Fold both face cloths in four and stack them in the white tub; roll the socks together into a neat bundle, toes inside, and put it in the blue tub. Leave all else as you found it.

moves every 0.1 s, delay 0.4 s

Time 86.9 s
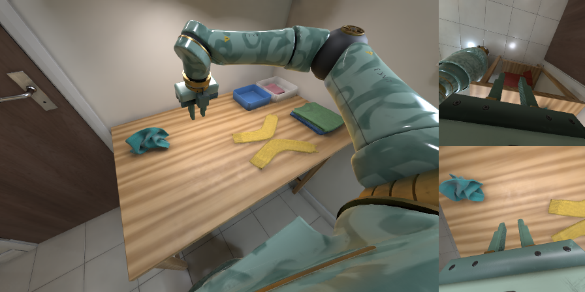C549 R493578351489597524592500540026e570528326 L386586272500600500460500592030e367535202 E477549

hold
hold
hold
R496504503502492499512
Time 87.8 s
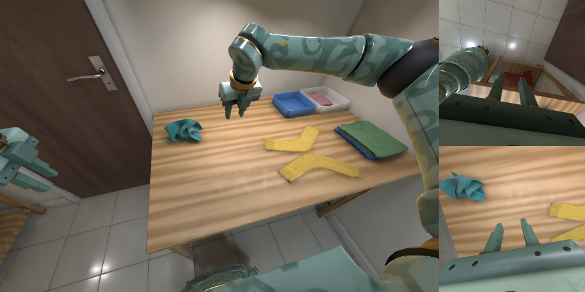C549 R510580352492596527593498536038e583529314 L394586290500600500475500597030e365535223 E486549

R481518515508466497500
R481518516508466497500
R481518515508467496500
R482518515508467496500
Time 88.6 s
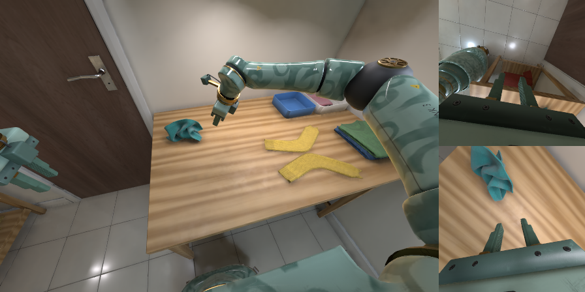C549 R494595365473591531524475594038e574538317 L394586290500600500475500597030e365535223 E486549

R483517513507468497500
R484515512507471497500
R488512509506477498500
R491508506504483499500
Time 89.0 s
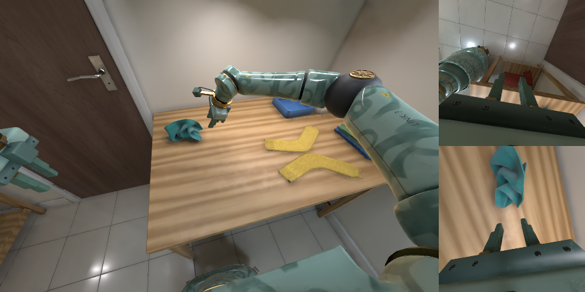C549 R486603372464590525475465590038e566544319 L394586290500600500475500597030e365535223 E486549

R495504503503491499500
hold
hold
hold
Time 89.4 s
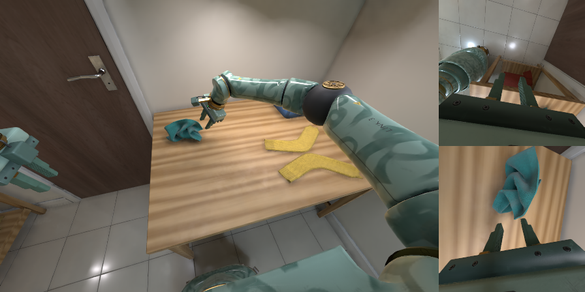C549 R481609376459589519445459573038e557548318 L394586290500600500475500597030e365535223 E486549

hold
hold
R501498500
hold
hold
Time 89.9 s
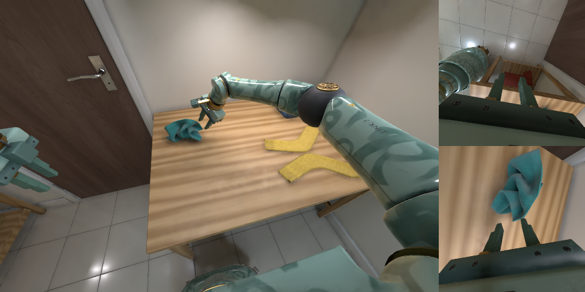C549 R480609376459589519443459571038e556549318 L394586290500600500475500597030e365535223 E486549

hold
R494505506500500500520
R489511511
R487517510
R488520507
R489521505
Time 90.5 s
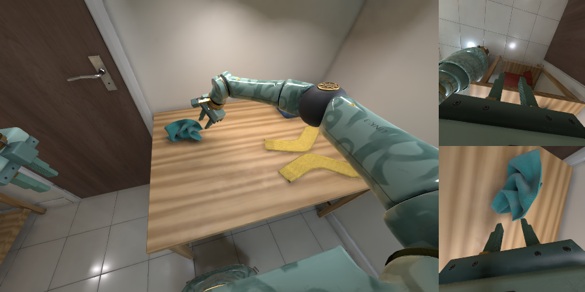C549 R480609377459589519443459571039e554549318 L394586290500600500475500597030e365535223 E486549

R491519504
R494511502
hold
hold
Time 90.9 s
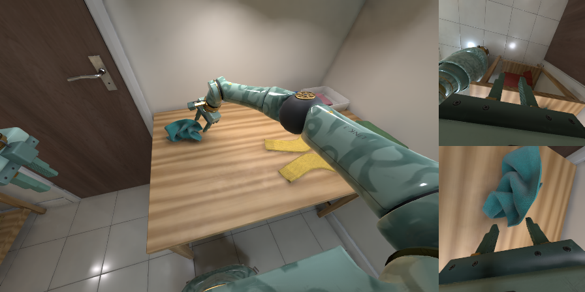C549 R475617381459589518443459571058e541555315 L394586290500600500475500597030e365535223 E486549

hold
R501499500500500500460
R501499500500500500460
R500499500500500500460
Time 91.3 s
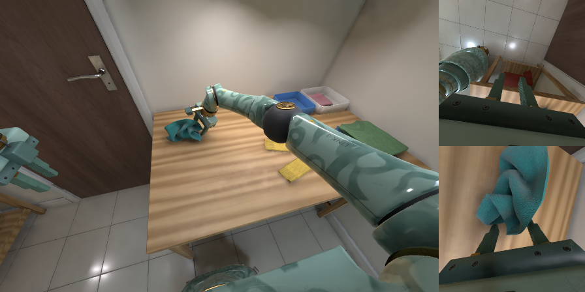C549 R473622382459589519443459571058e536557314 L394586290500600500475500597030e365535223 E486549

R500500500500500500490
R500500499500500500492
R500499499500500500492
R501499500
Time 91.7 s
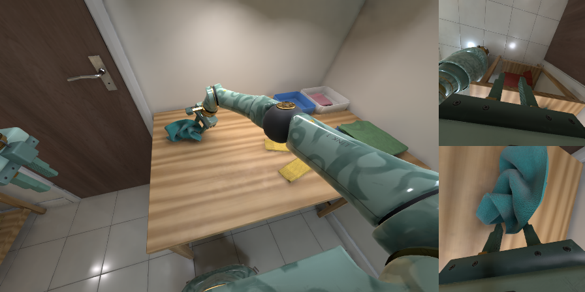C549 R473621382459589519443459571016e536557314 L394586290500600500475500597030e365535223 E486549

R501499500500500500495
hold
hold
hold
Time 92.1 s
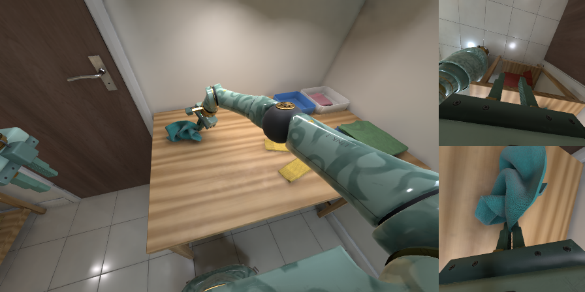C549 R473622382459589519443459571005e536557314 L394586290500600500475500597030e365535223 E486549

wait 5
R500485496499502500500 L507498503503498495516
R501469491498503501500 L514496507506496489500
R503454486496505501500 L521494510509494483500
R504445483495506501500 L525493513511492479500
R503440480494507501500 L528491516513491477500
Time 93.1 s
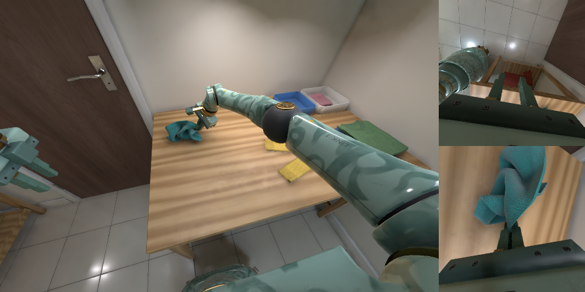C549 R473621382459589518443459571003e538556315 L395586290501600501475500597030e365535222 E486549

R504440478494507501500 L530489517513491476500
R505441474493508502500 L532488519513490475500
R505441470493509502500 L535487520514490474500
R505442468493510502500 L535486521515490474500
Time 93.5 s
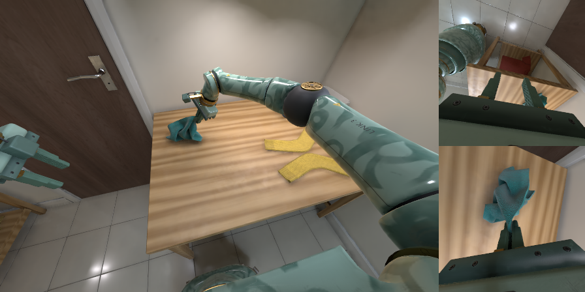C549 R474600376460590517449462577003e551542318 L404584295526595516464495593046e364538218 E486549

R505442468492510501500 L535485520515490474500
R505445469492509501500 L533485519514490475500
R505449472493508501500 L529486518513491477500
R504459477494506501500 L522489514510493481500
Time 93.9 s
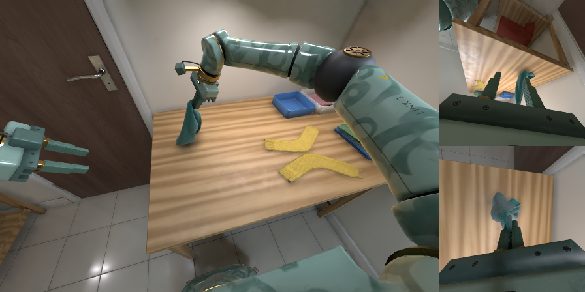C549 R476575364459590515460468586003e561527318 L418579304554575539448493585046e364541214 E486549

R502471483496504501500 L516492510507495486500
R501484491498503501500 L509495505504497493500
R501494497
hold
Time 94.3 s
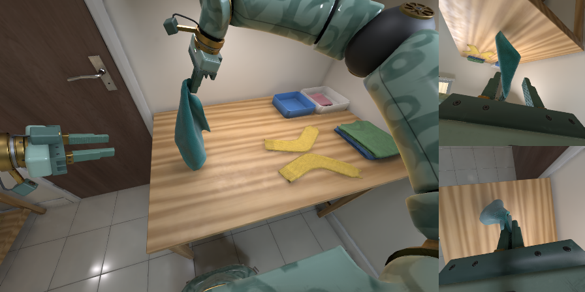C549 R478553352459591511472476593003e565516315 L432573312568544559435497576046e364545214 E486549

hold
hold
hold
L501500500
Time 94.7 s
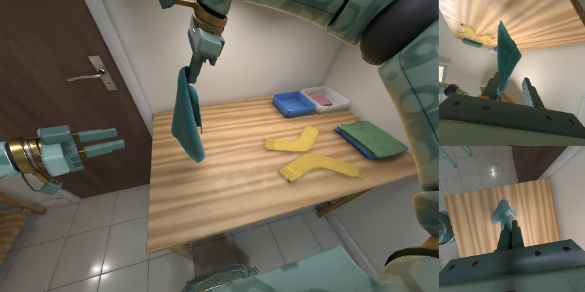C549 R479547349459591510475479595003e566514314 L435572314569535564432500574046e364546214 E486549

hold
L501500499
hold
hold
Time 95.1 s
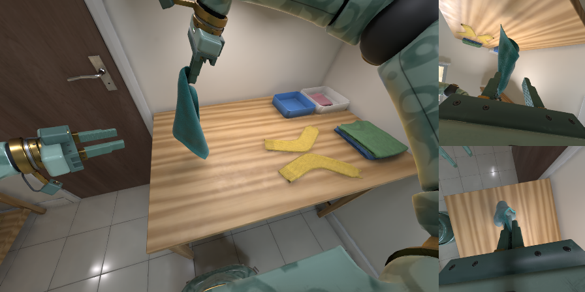C549 R479547349459591510475479595003e566514314 L435572314569535564432500574046e364546215 E486549

hold
hold
hold
hold
